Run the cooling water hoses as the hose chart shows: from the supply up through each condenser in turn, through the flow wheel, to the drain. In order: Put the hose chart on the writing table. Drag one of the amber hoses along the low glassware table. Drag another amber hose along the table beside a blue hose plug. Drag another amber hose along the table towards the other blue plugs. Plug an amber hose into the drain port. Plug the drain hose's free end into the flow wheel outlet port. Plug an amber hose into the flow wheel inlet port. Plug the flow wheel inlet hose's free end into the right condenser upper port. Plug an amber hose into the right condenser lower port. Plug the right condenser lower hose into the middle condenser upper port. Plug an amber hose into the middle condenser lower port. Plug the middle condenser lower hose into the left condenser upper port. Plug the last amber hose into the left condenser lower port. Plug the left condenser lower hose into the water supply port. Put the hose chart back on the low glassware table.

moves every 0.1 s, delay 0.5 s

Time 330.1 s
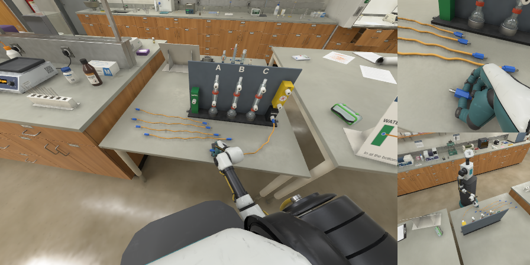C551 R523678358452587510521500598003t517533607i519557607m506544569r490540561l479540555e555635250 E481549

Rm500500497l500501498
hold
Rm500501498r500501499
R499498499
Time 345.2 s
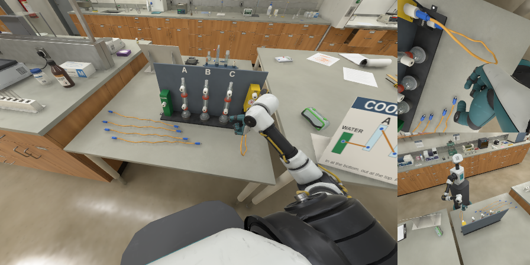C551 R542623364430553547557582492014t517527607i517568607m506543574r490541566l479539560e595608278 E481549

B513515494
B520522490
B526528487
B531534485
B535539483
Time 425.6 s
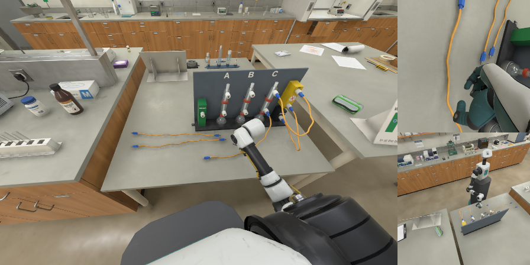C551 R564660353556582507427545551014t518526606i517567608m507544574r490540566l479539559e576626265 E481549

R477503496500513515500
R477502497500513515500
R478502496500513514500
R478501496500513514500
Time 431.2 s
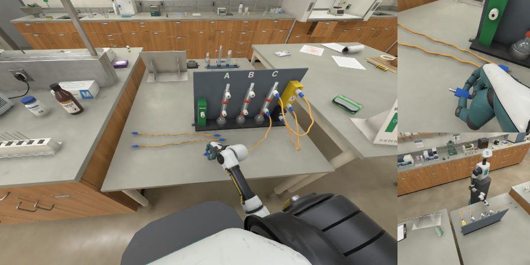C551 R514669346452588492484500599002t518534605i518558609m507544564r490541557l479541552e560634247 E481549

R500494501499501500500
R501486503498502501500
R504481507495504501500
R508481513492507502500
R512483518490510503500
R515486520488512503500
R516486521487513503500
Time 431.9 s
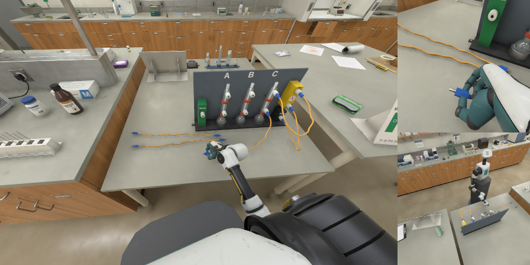C551 R514666346451587492486501599002t518534605i518558609m507545563r490543556l478542551e561634249 E481549

R518486522488514503500
R519486522488515502500
R520486521489515502500
R521484521489515502500
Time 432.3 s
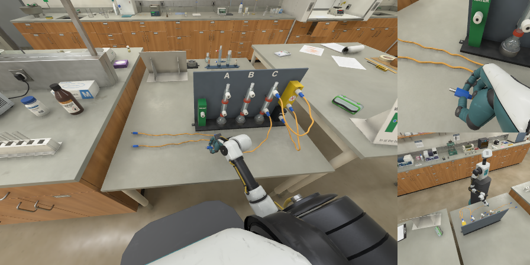C551 R518660353447583486498515599002t518534605i518558609m507545563r490543556l478542551e566632258 E481549

R521484520490516502500
R522483519491516502500
R523482518491516502500
R524480518491517501500
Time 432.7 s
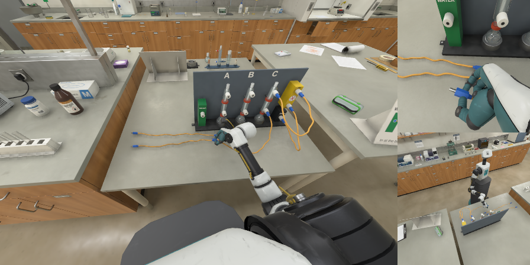C551 R527654363439578484520534592002t518534605i518558609m507545563r490543556l478542551e571627269 E481549

R524479517492517501500
R524479516492517502500
R525478515492517502500
R525477514493517502500
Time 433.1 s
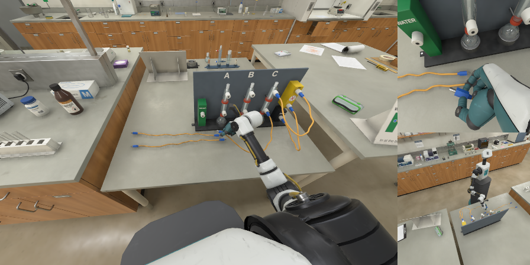C551 R536648370434574488537546581002t518534605i518558609m507545563r490543556l478542551e576621278 E481549

R526477513494518502500
R526476511494518502500
R526475511494518502500
R527475510494518502500
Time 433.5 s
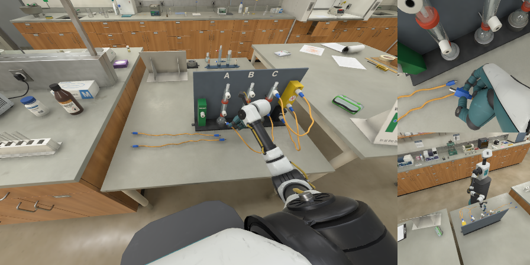C551 R546639378430571496554556563002t518534605i518558609m507545563r490543556l478542551e580615286 E481549

R527475510494517502500
R527474510495517502500
R527474510496518502500
R524476510496517502500
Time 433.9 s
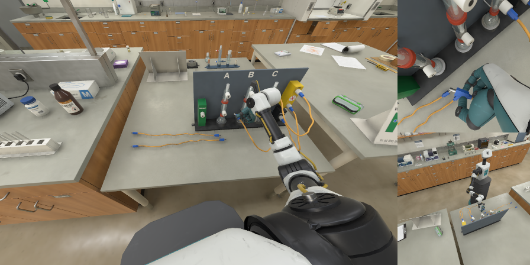C551 R559629384428569510567564539002t518534605i518558609m507545563r490543556l478542551e584607291 E481549

R520478512496515502500
R514483513497511502500
R507490513498506501500t501507497i503488493
R502494510499503500500
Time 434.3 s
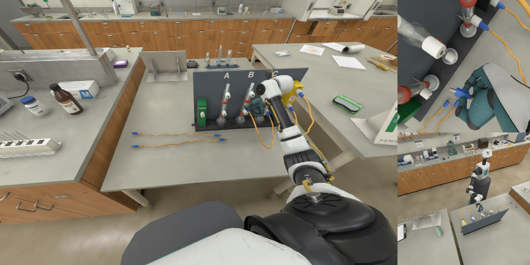C551 R569620389430568522571568519002t518534605i518558609m507545563r490543556l478542551e587600296 E481549

hold
hold
hold
hold
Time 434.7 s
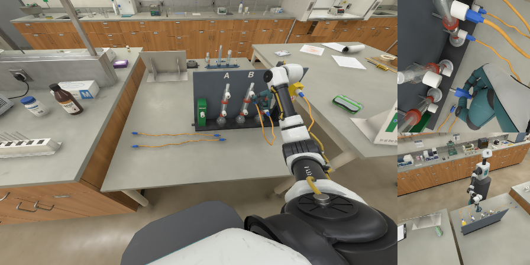C551 R576613396432567530571571503002t518534605i521558609m507545563r490543556l478542551e583595304 E481549

hold
hold
hold
R499497498
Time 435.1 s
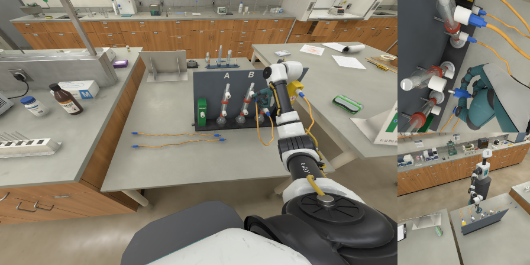C551 R576613396432567531571571503002t518534606i523557609m507545563r490543556l478542551e581595305 E481549

Rt502508497i497488492
R499498498
hold
Rt502508496i502489493
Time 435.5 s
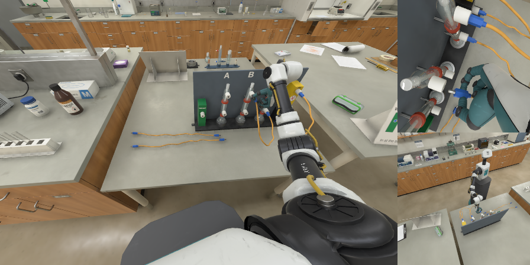C551 R576613396432567531571570503002t518534606i524557609m507545563r490543556l478542551e581595305 E481549

hold
hold
hold
hold
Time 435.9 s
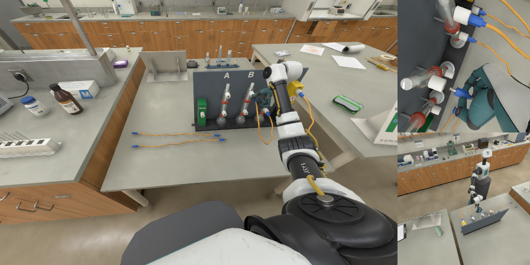C551 R576613396432567531571570503002t519534606i518558609m507545563r490543556l478542551e581595305 E481549

hold
hold
hold
hold
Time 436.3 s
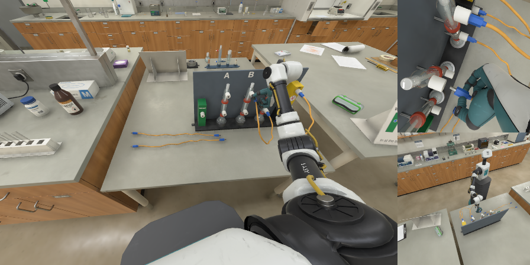C551 R576613396432567531571570503002t519534606i518558609m507545563r490543556l478542551e581595305 E481549

hold
hold
hold
hold
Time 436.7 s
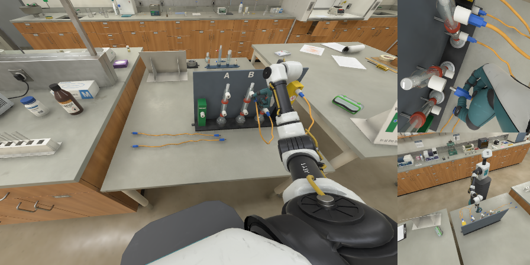C551 R576613396432567531571570503002t519534606i518558609m507545563r490543556l478542551e581595305 E481549

hold
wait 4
R500498498499498500500
R500498498499495500500
R500498499498493500500
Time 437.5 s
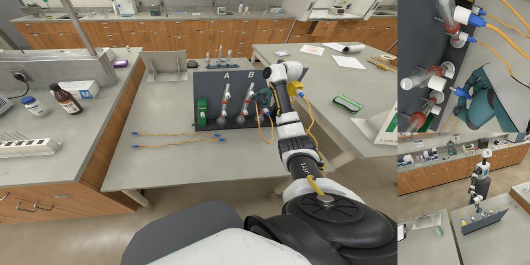C551 R576613396432567531571570503002t519534605i518558609m507545563r490543556l478542551e581595305 E481549

R500498499498492500500
R500498498498493500500
R500498498499495500500
R499498498499497500500
hold
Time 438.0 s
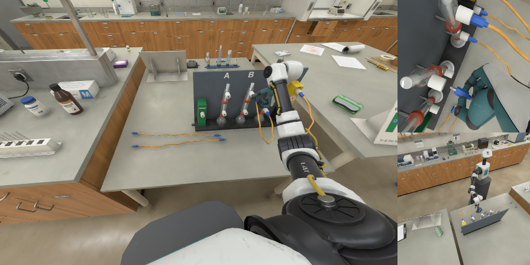C551 R576613396431567525571571506002t520534605i518558609m507545563r490543556l478542551e580594307 E481549

hold
hold
hold
Rt500507497
